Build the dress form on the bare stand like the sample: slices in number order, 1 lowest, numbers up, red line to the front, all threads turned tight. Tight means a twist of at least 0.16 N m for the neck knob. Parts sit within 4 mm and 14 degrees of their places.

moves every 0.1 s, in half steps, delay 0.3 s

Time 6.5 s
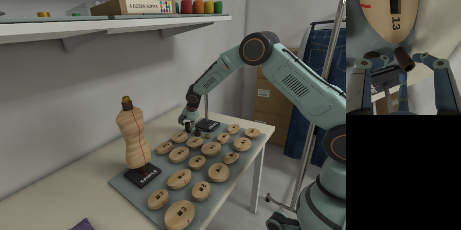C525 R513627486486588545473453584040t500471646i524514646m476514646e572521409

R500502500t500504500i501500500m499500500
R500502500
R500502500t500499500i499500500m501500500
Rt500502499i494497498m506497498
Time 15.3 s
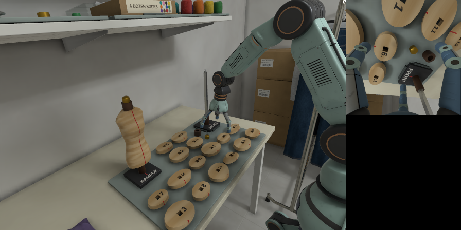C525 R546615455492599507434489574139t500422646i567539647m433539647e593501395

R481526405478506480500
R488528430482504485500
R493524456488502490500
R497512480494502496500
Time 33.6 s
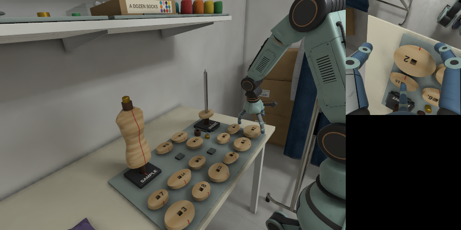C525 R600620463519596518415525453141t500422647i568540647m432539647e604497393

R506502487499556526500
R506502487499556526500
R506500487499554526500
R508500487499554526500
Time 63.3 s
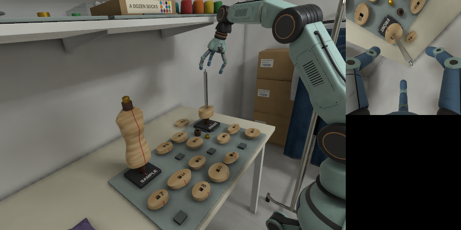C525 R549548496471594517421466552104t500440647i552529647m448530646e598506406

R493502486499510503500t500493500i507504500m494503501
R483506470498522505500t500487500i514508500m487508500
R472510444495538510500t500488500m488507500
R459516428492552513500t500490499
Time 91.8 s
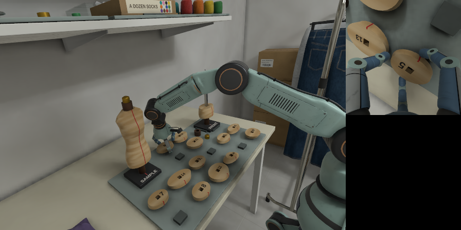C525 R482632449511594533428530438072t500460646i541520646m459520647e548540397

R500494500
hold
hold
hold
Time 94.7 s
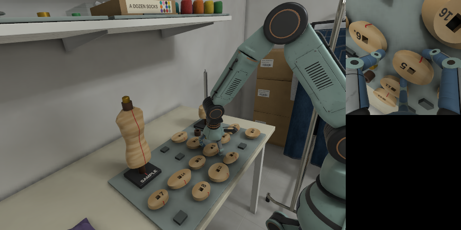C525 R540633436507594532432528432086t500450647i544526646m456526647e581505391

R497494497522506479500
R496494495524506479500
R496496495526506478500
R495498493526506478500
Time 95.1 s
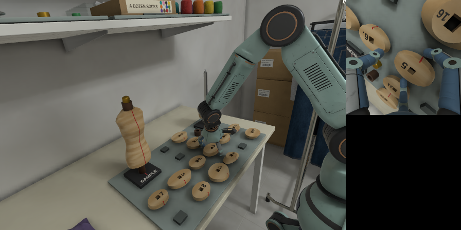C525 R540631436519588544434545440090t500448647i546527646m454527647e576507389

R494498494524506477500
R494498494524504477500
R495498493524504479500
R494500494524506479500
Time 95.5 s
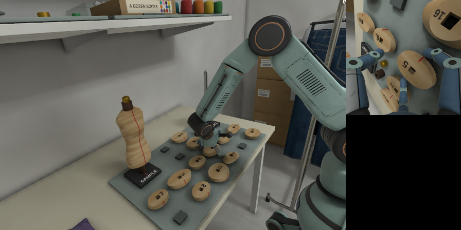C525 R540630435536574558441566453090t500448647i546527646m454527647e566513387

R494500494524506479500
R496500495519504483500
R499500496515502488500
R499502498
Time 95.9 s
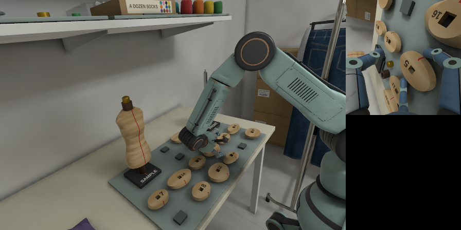C525 R539629434549555568452582468090t500448647i546527646m454527647e555523385

hold
R500500500
hold
Rt500501500i499499500m501499500
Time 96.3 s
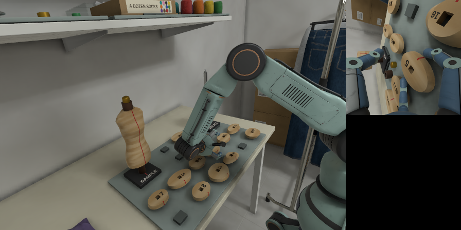C525 R538629434552548571456586474090t500448647i546527646m454527647e552526385

R499504498500502500500t500504500i494496500m506496500
R497506497t500505500i496497500m504497500
R497504499t500512500i489494500m510494500
R501502502t500501500i497499500m503499500
Rt500502499i493497499m507497499
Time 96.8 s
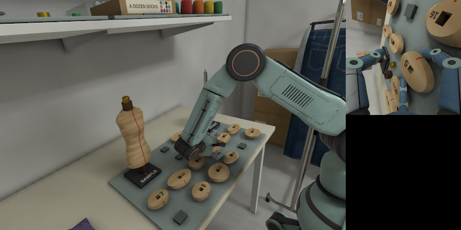C525 R538630433553548570456586475084t500450647i543525646m457525647e552527385

Rt500503499i489495498m511495498
Rt500505499
hold
hold
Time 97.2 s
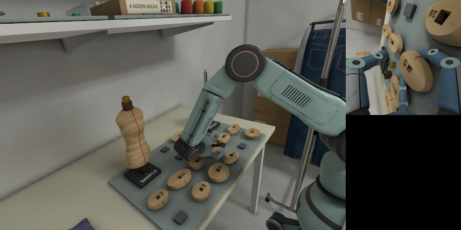C525 R538630433553548570456586475075t500456646i541521646m459521646e551527385

R500498500
hold
R500498500
R500496500
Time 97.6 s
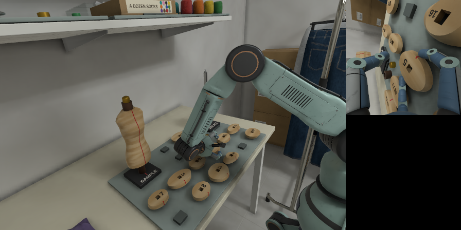C525 R538630433553548570456586475071t500459646i540520646m459520646e551527385

R500492500
R500492500i491498499
R500494500
Rt500508499i487495498m513495498
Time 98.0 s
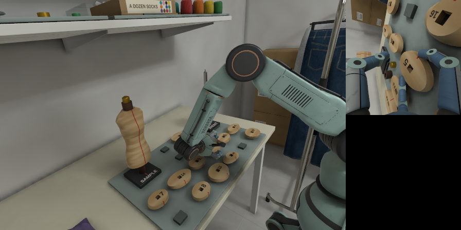C525 R538629433553548570456586475070t500459646i539519646m460520646e552527385

Rt500509499i490495499m510495499
Rt500509499i491496499m508496499
Rt500495501i507505502m493504502
Rt500493502
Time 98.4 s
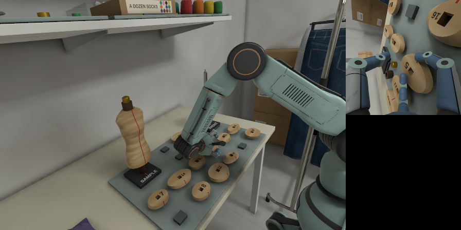C525 R538628433553548570456586475048t500466645i527515644m473515644e552526384

R500502500t500489502i513507502m488507502
R500506500t500482501i518510501m482510501
R500508500t500484500m485509500
hold
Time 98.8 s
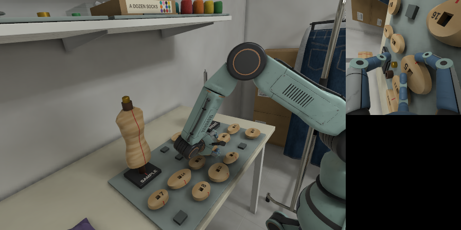C525 R538628433553548570456586475061t500460647i533519646m467519646e552526385

hold
R500496500
R500490500
R500480500
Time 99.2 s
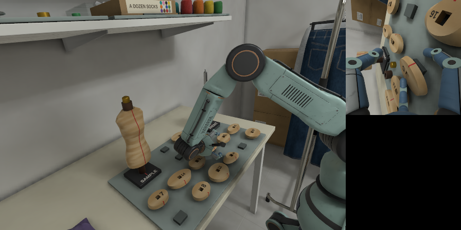C525 R538629433553548570456586475094t500445647i547527647m453527647e552527385

R500472500
R500472500
R500480500
R499490498
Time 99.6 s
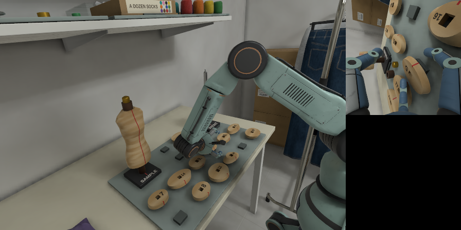C525 R538625433553548570456586475094t500445647i548527647m452528646e554524384

hold
R500500500
hold
R500500500497500499500t500491500i508505500m492505500
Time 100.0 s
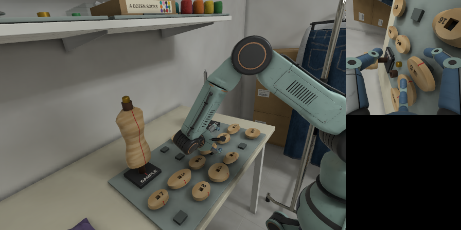C525 R538622433553548570456586475094t500445647i548527647m452528646e555522384

R500496500491498499500t500482500i517510500m484509500
R500490500481496500500
R502486499471496502500t500490500
R502484499463494503500
R502484499459492504500t500499500
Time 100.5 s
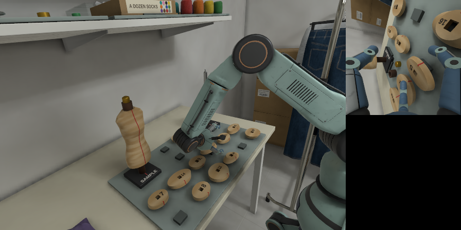C525 R538622433552553567456584468126t500429647i562536647m439535647e558520384

R502486499459490504500
R502488499460490506500
R502492499460490506500
R502494499460490506500
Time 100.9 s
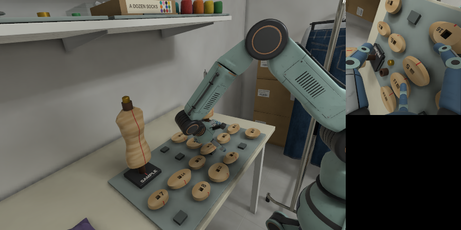C525 R538619433547570554457572445132t500426647i564537647m437537647e565513385

R500496500458488508500
R501498502461488510500
R503502501461488510500
R502506499461488510500
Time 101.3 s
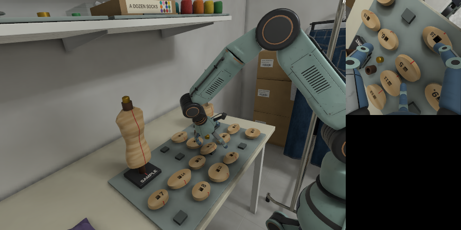C525 R538618432539587531460546421132t500426647i564537647m437537647e575507388

R502508499461486510500
R502510499462486512500
R503512501462486513500
R503512501464486513500
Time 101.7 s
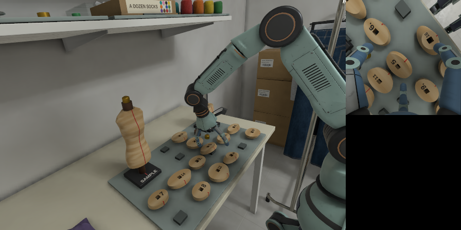C525 R539619431530595507466518408132t500426647i564537647m437537647e579507392

R502512499470488511500
R500508500481494507500
R500504500491496505500
hold
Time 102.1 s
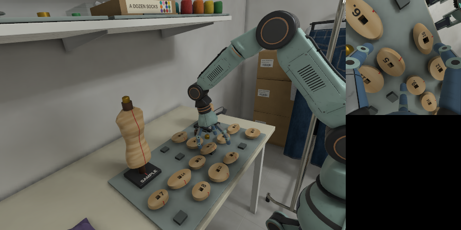C525 R539621430522597487474492404132t500426647i564537647m436537647e579508396

R502500499500500500500
hold
hold
R499514503
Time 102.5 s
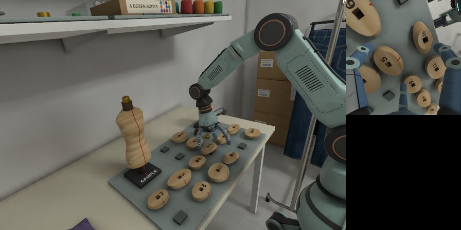C525 R539622430520596481477486404132t500426647i564537647m436537647e579510398

R498530505
R497536503
R500538500501500497500
R500534500
R500528500500500500500t500507500i496497500m505497500
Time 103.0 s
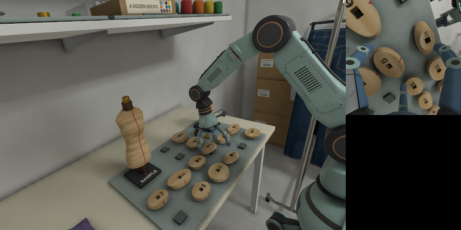C525 R538626431520596481477486404132t500426647i564537647m436537647e577512400

R500516500t500513500i490494500m511494500
R500508500m511494500
R498502501t500503500i491495500m501500500
R499500503t500497500i499500500m503496501
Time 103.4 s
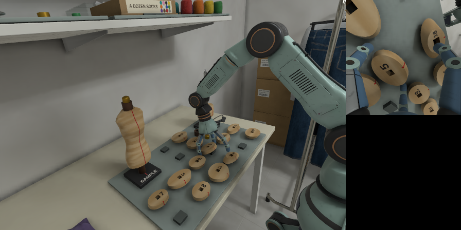C525 R538633431521596481477486404129t500428647i563536647m438536647e575515402

R497500503t500501501i496498501m508492502
R497502503t500506502i493496502m513490502
Rt500509501i493496501m510492501
Rt500514501i491495500m511490500
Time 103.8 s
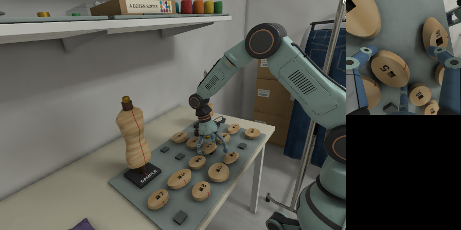C525 R538634431521596481477486404114t500433647i553531647m442535646e574515402

Rt500514500m511488500
Rt500512500m510487500
Rm510486500
hold
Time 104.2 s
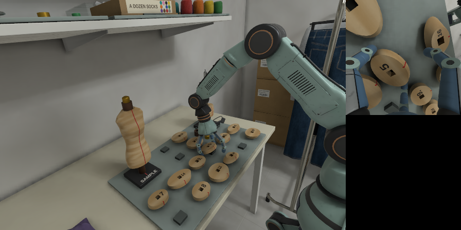C525 R538634432520596482477486404105t500433647i545526648m447534647e574515403

R500498500
R500496500t501510501i501501499m507486500
R500494500t501508501i503502499m506487500
R500486500t501507501i505503500m505490500
R500478500t501506501i506503500m505492500
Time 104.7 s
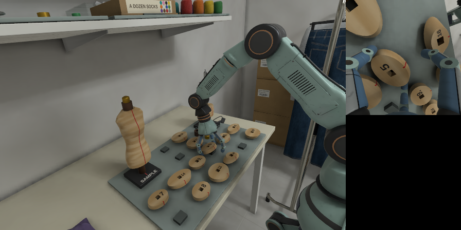C525 R538633432521596481477486404103t500433646i542525648m447533647e574515403

R500468500t501506501i504502500
R500464500t501511501i497498500m509490501
R498476501t501513501i494497500m511489501
Rt501512501
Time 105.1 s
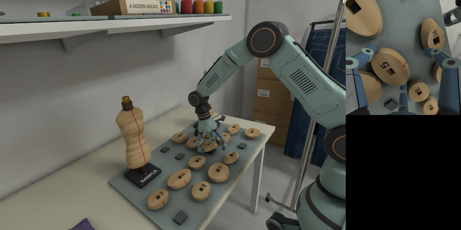C525 R538629432521596481477486404108t500433646i548528647m445532646e576513401

Rt501511501i497498500m511488500
Rt501510501m510487500
R499500498t501509501i501500500m508488500
R494498483501500502500t501508501i503502500m506489501
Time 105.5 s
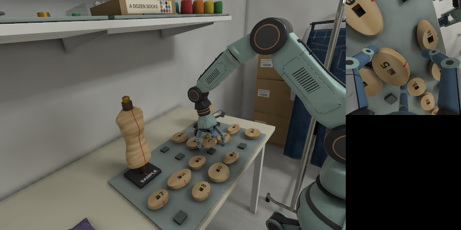C525 R538626432521596481477486404103t500434647i543525647m446532646e577512400

R485494463503500503500t501506501i506503500m504492501
R477490440506500504500t501505501i507504500m503494501
R471488423506500504500t501507501i503502500m506493501
R467488418506500504500t501511501i496498500m511491501
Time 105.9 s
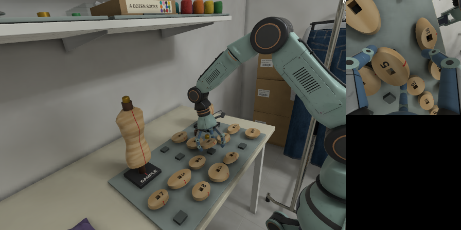C525 R536625428519596482477487404105t500433647i545526647m445531646e577511398

R466488417506500504500i494496500m514493500
R466488417506500506500t500510499i490494499m513495499
R466488417506502506500t500499499i505503499m495505499
R468492422506502504500
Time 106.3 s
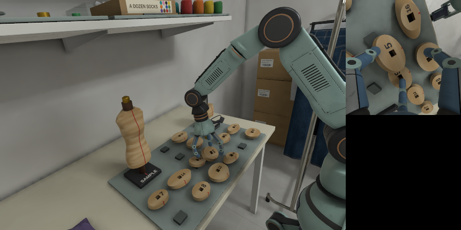C525 R530623413517598487477491403094t500441648i546527647m452525647e578507391

R481496454503500503500
hold
R500500500m499501500
hold
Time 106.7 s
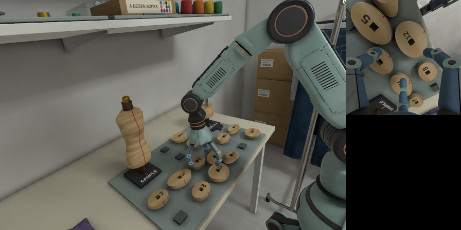C525 R522621395513599492477496403098t500442647i549528647m451528647e578504383

hold
hold
hold
hold
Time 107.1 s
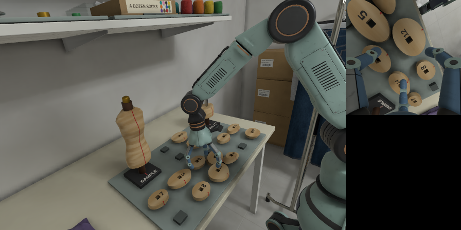C525 R522621395513599492477495403100t500442647i550529646m450529646e578504383

hold
R503498503i501501500
R515490514502498499500t500488500i511506500m490506500
R530482525502494499500
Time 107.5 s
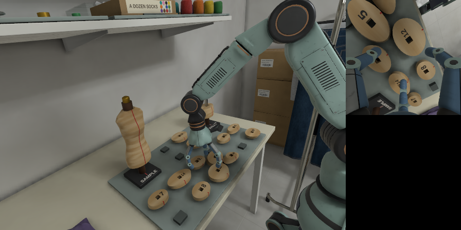C525 R522621395513599492477495403100t500442647i550529646m450529646e578504383

R549482542502490499500
R564490554502488499500
R567506557504488499500
R561522552503488497500
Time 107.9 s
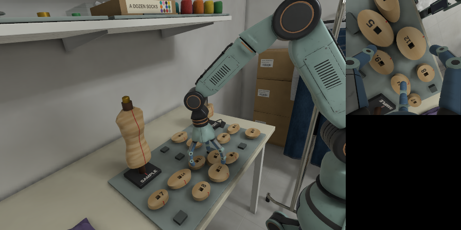C525 R529618401513599494482496402122t500431647i560534647m441534647e584501383

R543524538503492497500
R527518522502494499500
R512508510
hold
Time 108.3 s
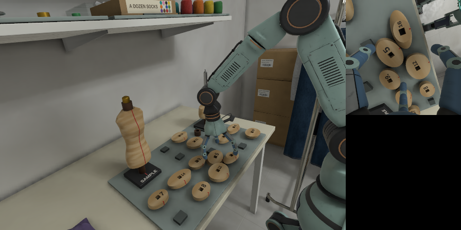C525 R541621411515599496489497401123t500430647i560534647m440535647e588500385

hold
hold
R501504502495500498500t500498500i502502500m498501500
R499510503489500498500
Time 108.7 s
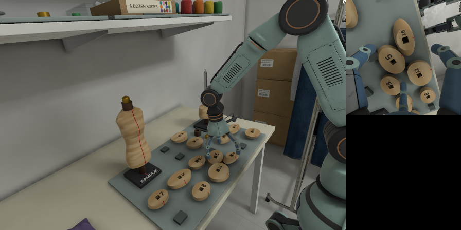C525 R543622413514599497491498400123t500430647i560534647m440535647e588500386

R499516504482500496500m498501500
R500520506477500495500
R502528506480500497500
R501534504489500498500
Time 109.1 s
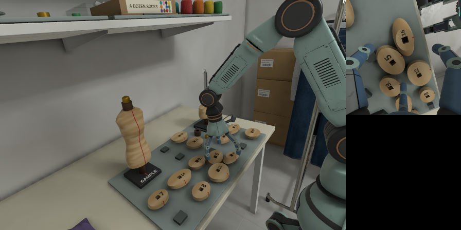C525 R543624413516598489491490401127t500428647i562536647m438536647e586502389

R501534502495500498500
R500528500t500507500i495497500m505497500
R500518500t500513500i490494500m511494500
Ri490494500
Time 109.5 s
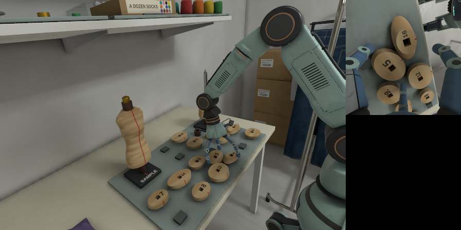C525 R544631414519596479491480402128t500428647i562536647m438536647e580507394

R500502500t500504500i496497500m501500500
R496502501t500498501i499499501m503496501
R495500504t500501501i495497501m509492501
Rt500504501i491495501m513489501
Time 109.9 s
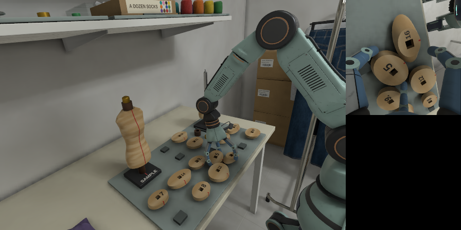C525 R544633414519596479491480402110t500437647i553531647m444534646e579508395

R498502501t500506501m509491501
Rt500513500i490494499m512488500
Ri493496499m511488500
Rt500512500
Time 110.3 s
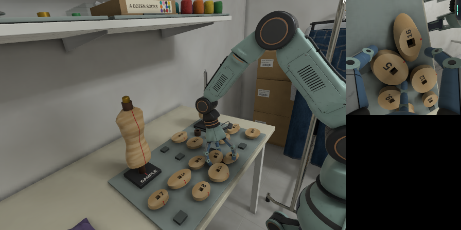C525 R543633415519596479491480402104t500435647i546527648m448533647e578509395

Rm510486500
hold
R500500500t500510500i501501500m508486500
R500498500t500508500i504502500m505487500
R500494500t501506500i506503500m504490500
R500486500t501505500i507504500m503492500
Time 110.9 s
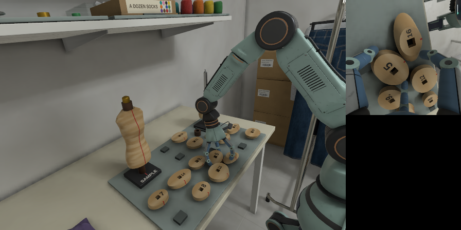C525 R543633415519596479491480402098t500436647i539523647m448533647e578509396

R500476500t501506501i504502500m505492500
R500468500t501510501i498499500m510489500
R500464500t501512501i494497500m512488500
R500478500t501513501i494497500
